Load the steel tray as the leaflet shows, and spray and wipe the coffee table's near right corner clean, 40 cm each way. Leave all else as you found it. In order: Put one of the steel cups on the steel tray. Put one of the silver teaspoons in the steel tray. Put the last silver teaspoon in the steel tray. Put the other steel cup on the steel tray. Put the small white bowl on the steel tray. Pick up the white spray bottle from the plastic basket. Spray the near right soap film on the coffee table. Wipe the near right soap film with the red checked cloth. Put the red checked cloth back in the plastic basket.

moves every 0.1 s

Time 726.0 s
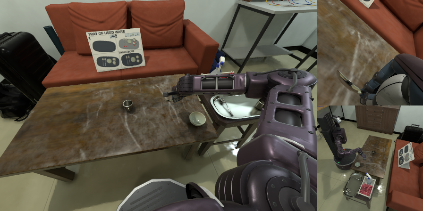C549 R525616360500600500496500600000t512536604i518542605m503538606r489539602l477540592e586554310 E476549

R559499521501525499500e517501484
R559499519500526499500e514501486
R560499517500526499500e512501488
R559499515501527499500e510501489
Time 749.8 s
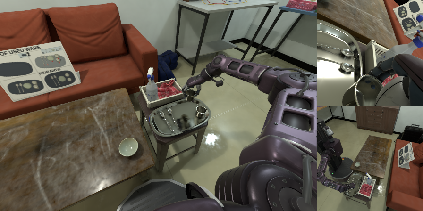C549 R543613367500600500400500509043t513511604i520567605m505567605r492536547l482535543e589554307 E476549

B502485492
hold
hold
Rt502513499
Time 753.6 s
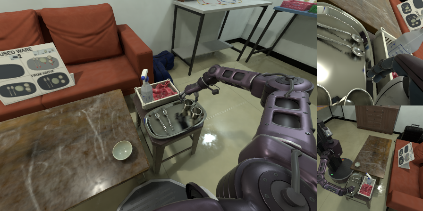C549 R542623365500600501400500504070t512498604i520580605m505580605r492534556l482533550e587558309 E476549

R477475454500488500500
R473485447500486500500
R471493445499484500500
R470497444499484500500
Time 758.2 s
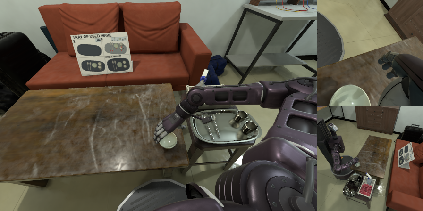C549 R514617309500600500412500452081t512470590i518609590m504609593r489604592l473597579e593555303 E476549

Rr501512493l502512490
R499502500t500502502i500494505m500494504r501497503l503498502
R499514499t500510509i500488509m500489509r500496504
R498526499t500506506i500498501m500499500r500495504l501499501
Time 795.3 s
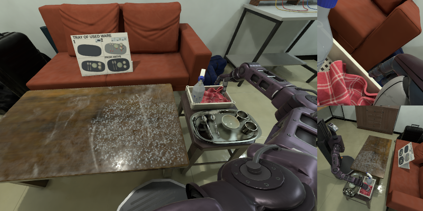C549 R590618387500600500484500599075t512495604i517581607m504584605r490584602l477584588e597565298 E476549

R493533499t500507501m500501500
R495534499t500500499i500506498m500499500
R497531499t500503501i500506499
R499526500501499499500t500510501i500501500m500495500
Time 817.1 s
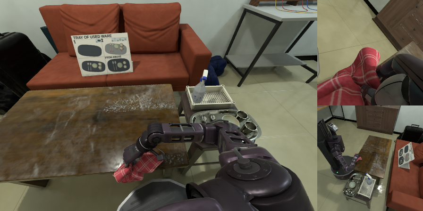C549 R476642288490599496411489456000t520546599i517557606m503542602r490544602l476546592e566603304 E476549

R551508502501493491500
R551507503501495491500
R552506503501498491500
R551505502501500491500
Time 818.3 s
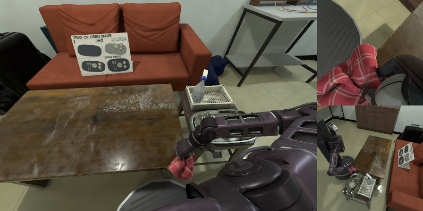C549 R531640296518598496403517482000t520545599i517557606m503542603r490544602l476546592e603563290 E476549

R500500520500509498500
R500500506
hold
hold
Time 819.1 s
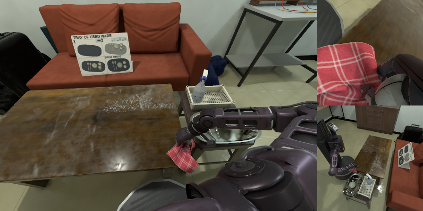C549 R531640311517598494401517500000t519545599i518556606m503542603r490544602l476546592e601565292 E476549

R497504557502518503500
R497506557502519503500
R497506557503519502500
R497506557503519502500
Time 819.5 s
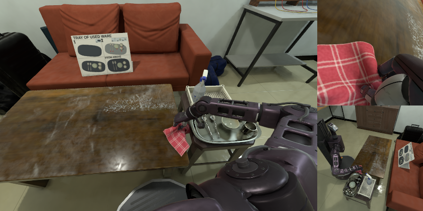C549 R529641335510599493404512527000t519545599i518556606m503542603r490544602l476546592e597572296 E476549

R497507557503518502500
R497507557504518502500
R497506557504519501500
R496506557504519501500
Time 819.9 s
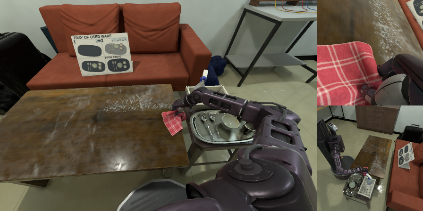C549 R527641359504600495414506551000t519545599i518556606m503542603r490544602l476546592e589580302 E476549

R496506557504519501500
R496506557503520501500
R493506552503519500500
R475505530503518499500
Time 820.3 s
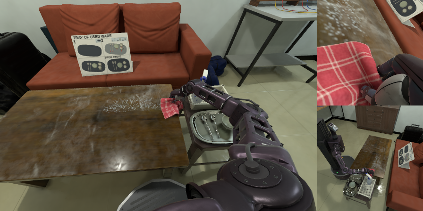C549 R525641382500600498431501573000t519544599i518556606m503542603r490544602l476546592e575586311 E476549

R455505507502516499500
R443505495501509499500
R442505493501503499500
R442505492
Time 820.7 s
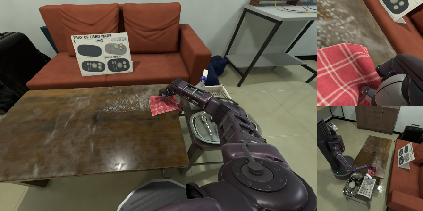C549 R505641383500600500443500582000t518544599i518556606m503543603r490544602l476546592e562590315 E476549

R443506491501500500500
R443506491503500502500
R442505491505500504500
R443505491506500504500
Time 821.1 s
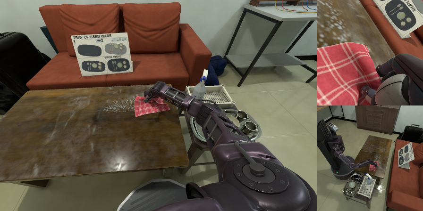C549 R482641381497600505443494582000t518544599i518556606m503543603r490544602l476546592e548594317 E476549

R443504490507499504500
R443503490508499505500
R442503491508500505500
R443502491507500505500
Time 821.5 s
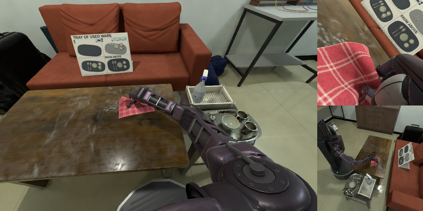C549 R458641378490598515444482581000t518545599i518556606m503543603r490544602l476546592e531598315 E476549

R443501490507500505500
R444500491508500505500
R444500491508500505500
R444499491507499505500
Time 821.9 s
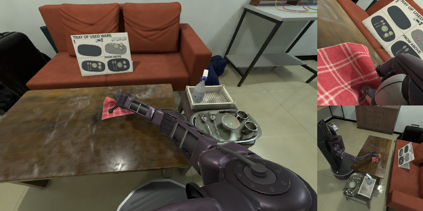C549 R435641375483595525446470578000t518545599i518556606m503543603r490544602l476546592e511598310 E476549

R447498488504498503500
R460498472499493499500
R479500459495489495500
R513504472494491496500
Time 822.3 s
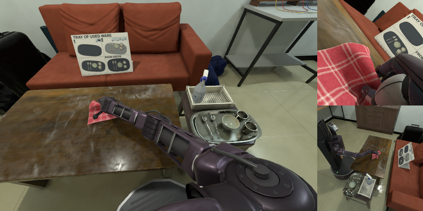C549 R419641364482596523439471574000t518545599i518556606m503543603r490544602l476546592e500596305 E476549

R541505492496496497500
R556506503496499497500
R558507505495499496500
R558508506494500495500
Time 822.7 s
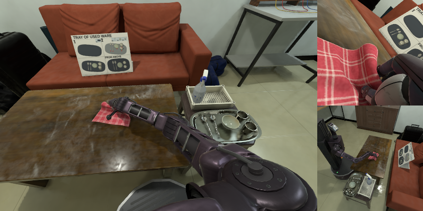C549 R438642363485598517435478572000t518545599i518556606m503543603r490544602l476546592e520603309 E476549

R559509506494500494500
R559509505494500494500
R561510505494500494500
R561510505494501494500
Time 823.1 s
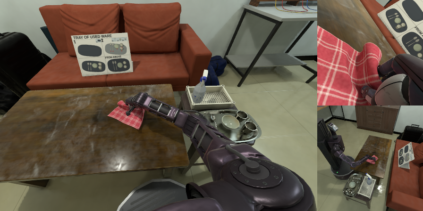C549 R462642366491599510433486573000t519545599i518556606m503542603r490544602l476546592e540603312 E476549

R561510505493501494500
R560509505493500494500
R561509505494500494500
R562509504495501495500
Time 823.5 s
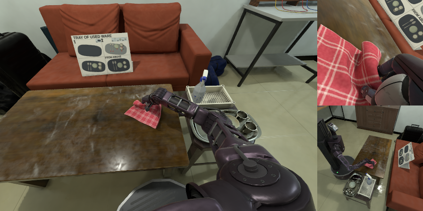C549 R486642368497600504433495574000t519545599i518556606m503542603r490544602l476546592e558599311 E476549

R562508503496501496500
R562507504
R561507504
R562507504
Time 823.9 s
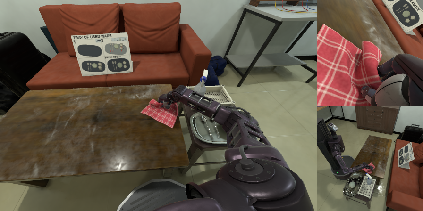C549 R510641370499600501433498574000t519545599i518556606m503542603r490544602l476546592e575592307 E476549

R558506499499499498500
R537506478499492498500
R510506457499486498500
R481506453498485498500
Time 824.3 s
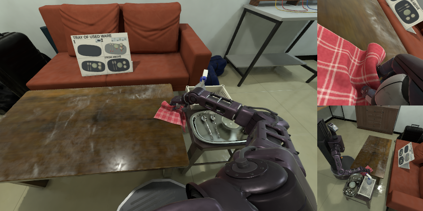C549 R525641362499600502426498567000t519545599i518556606m503542603r490544602l476546592e588585300 E476549

R460506463498488499500
R447506477
R443506488
R440506493
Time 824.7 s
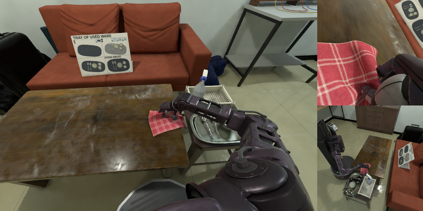C549 R506641352499600501419499559000t519545599i518556606m503542603r490544602l476546592e581592302 E476549

R444506494
R464506496
R485506497
hold
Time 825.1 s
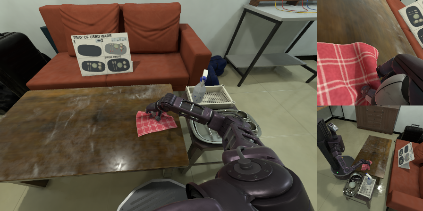C549 R491641351499600501419499559000t519545599i518556606m503542603r490544602l476546592e569598306 E476549

hold
R499506498499499499500
R506505487498495498500
R516505472497489497500
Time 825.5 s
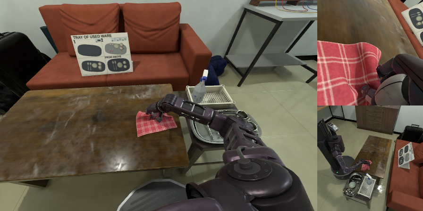C549 R493641347500600500416500555000t519545599i518556606m503542603r490544602l476546592e571598305 E476549

R524505463496486496500
R527504460496485495500
R526504460495484495500
R526503460495484494500
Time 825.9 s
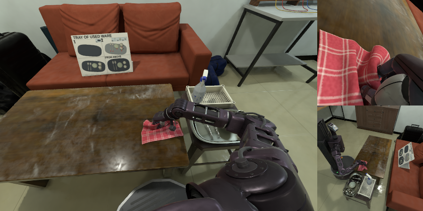C549 R503641332506600496407507535000t519545599i517556606m503541603r490544602l476546592e583591301 E476549

R526502460495484494500
R526501461495483494500
R519501462496482496500
R511500462498481498500
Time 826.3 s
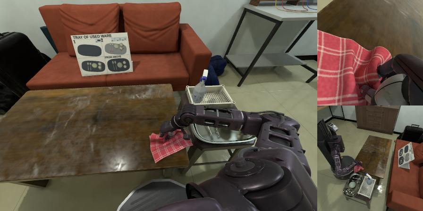C549 R513640316513599494402514511000t519545599i517556606m503540602r490544602l476546592e591583297 E476549

R506501463498481499500
R505501463499481501500
R505501464499481502500
R505502464499481502500
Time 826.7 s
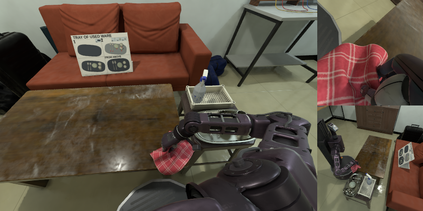C549 R515641301513599497402512483000t520545599i517556606m503540602r490544602l476546592e595580295 E476549

R509502476499488500500
R515502491499497498500
R512502510499506497500
R504502526500514497500
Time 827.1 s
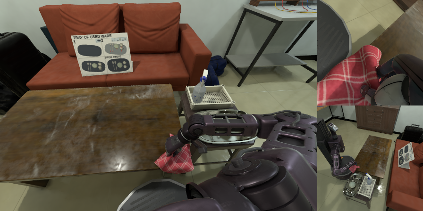C549 R519641300514599496403513482000t520545599i517556606m503540602r490544602l476546592e597577293 E476549

R499503534501518497500
R497504536501519496500
R497505537501518497500
R497506536501517499500
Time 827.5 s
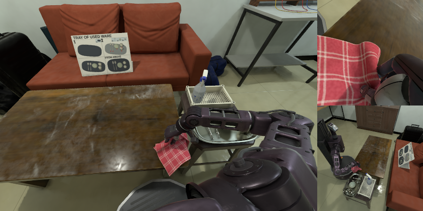C549 R518641314516598493402516507000t520545599i518556606m503540602r490544602l476546592e595579295 E476549

R490506537502517501500
R479507539504518503500
R471507539505517504500
R469507539505516504500
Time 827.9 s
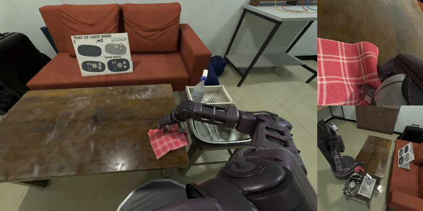C549 R508641329508599494405510531000t520544599i518556606m503541602r490544602l476546592e588586299 E476549

R469507539504516504500
R469506539504517504500
R469505538504516503500
R468505537504515502500
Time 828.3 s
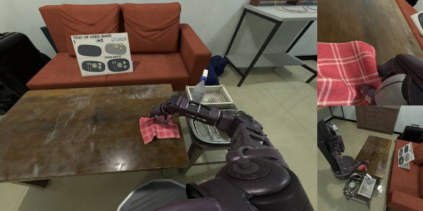C549 R495641345501600498414502552000t519544599i518556606m503541602r490544602l476546592e576595304 E476549

R477504527503511501500
R490504512
R498504504
hold
hold
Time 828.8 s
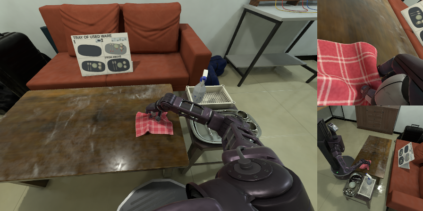C549 R491641350500600500418500557000t519545599i518556606m503541603r490544602l476546592e569598306 E476549

R500487500501501501500
R500468500502501502500
R499453500502501503500
R500447499502500503500
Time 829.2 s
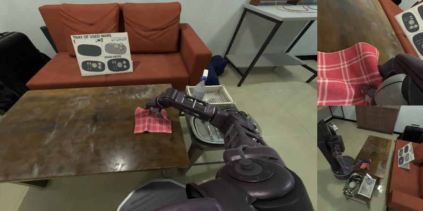C549 R491630350497600502419497558000t519545599i518556606m503541603r490544602l476546592e571595307 E476549

R501444499503500504500
R503445500503501504500
R511448500502501503500
R520452500502502503500e522470501
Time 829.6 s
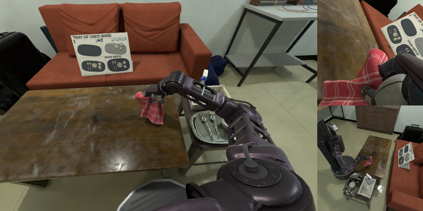C549 R493607350492600506419490558000t519545599i518556606m503541603r490544602l476546592e575586310 E476549

R532459501503503503500e534464492
R542469501502505503500
R550480501501505503500
R553489502501505502500
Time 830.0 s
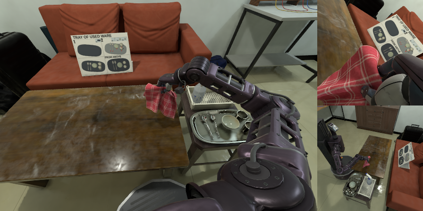C549 R510593351488599510424485563000t519545599i518556606m503542603r490544602l476546592e590572303 E476549

R555494502501506501500
R554497502501506501500
R554497503501506501500
R554496505501507500500e515447464
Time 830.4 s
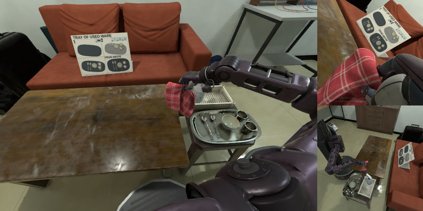C549 R533592352487598512429482569000t519545599i518556606m503542603r490544602l476546592e605549287 E476549

R554496507501508500500
R553497510501509500500
R552497514500510500500
R551497517500511500500
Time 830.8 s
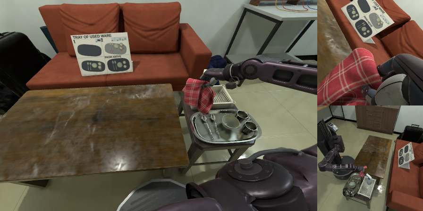C549 R556590357488598515439481577000t519545599i518556606m503542603r490544602l476546592e607537277 E476549

R549498522500513500500
R546498528500515499500
R541499534500517499500
R536500539500518499500
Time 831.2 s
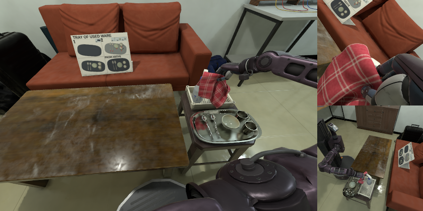C549 R575589368492598517456481588000t518545599i518556606m503542603r490544602l476546592e607539278 E476549

R533501542499519499500
R530505541498519499500
R525520534497516499500
R518536525496512498500
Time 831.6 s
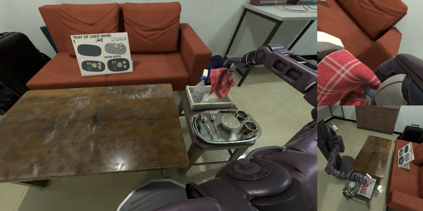C549 R589592385496599515479484597000t518545599i518556606m503543603r490544602l476546592e603554290 E476549

R508547514496507498500
R501553506495503498500
R499555501494501498500
R499554500495500499500
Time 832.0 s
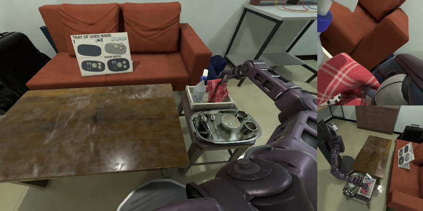C549 R591614388499600508485492599000t518545599i518556606m503543603r490544602l476546592e598567296 E476549

R499548500495500499500
R498542500496500499500
R498533500497500499500
R499526499497500499500
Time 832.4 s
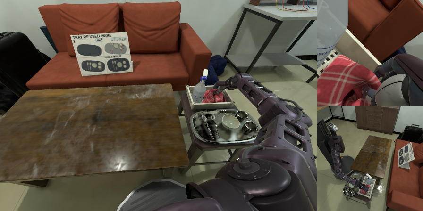C549 R591632388500600501484499599000t518544599i518556606m503543603r490544602l476546592e592576300 E476549

R499514500
hold
hold
R500500499t499516490i498479492
